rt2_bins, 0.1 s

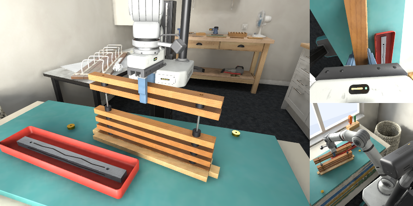R 622 195 220, 0 -1 -100, 99 -12 0, 30. Base. Camera 1041 370 429, -84 -30 -45, -34 94 1

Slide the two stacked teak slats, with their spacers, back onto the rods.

0 128 128 118 128 128 128 254 128 128 128
